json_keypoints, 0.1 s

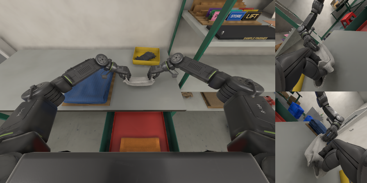R 576 -91 213, 8 27 -96, -2 96 27, 8, tips 12 23 104, 18 44 106, 4 43 108, -10 39 102, -24 40 92. L 569 67 213, 8 -27 -96, 2 96 -27, 6, tips 12 -24 104, 18 -43 106, 2 -42 107, -11 -39 103, -23 -40 92. Base. Head 0 54. Camera 127 0 685, 58 0 -82, 0 -100 0
{"right": {"points": [566.1, -123.8, 328.4, 575.8, -104.7, 209.5, 575.2, -77.8, 217.1], "thumb": [12.4, 23.2, 104.4], "index": [18.3, 44.4, 106.2], "middle": [4.2, 43.1, 107.5], "ring": [-10.4, 38.6, 102.4], "little": [-23.6, 40.3, 92.0]}, "left": {"points": [559.1, 99.7, 328.4, 569.4, 79.5, 209.8, 569.0, 54.8, 216.8], "thumb": [12.3, -24.1, 103.9], "index": [18.5, -42.8, 105.8], "middle": [2.1, -41.8, 107.1], "ring": [-10.7, -39.2, 103.0], "little": [-23.0, -39.7, 91.8]}, "base": [0.0, 0.0, 0.000], "head": [-0.002, 0.951]}

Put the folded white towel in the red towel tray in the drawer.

{"right": {"points": [533.5, -124.3, 333.7, 542.6, -100.9, 215.9, 542.2, -81.7, 221.4], "thumb": [16.7, 59.5, 87.8], "index": [15.3, 20.4, 94.5], "middle": [4.9, 28.6, 100.0], "ring": [-9.3, 34.3, 100.2], "little": [-23.5, 40.2, 92.0]}, "left": {"points": [526.9, 101.3, 333.0, 536.2, 77.8, 215.3, 535.8, 58.3, 220.9], "thumb": [16.2, -56.5, 88.8], "index": [15.2, -21.1, 94.3], "middle": [4.9, -28.4, 99.2], "ring": [-10.4, -39.0, 102.5], "little": [-23.6, -40.0, 91.7]}, "base": [-0.2, 0.1, 0.000]}
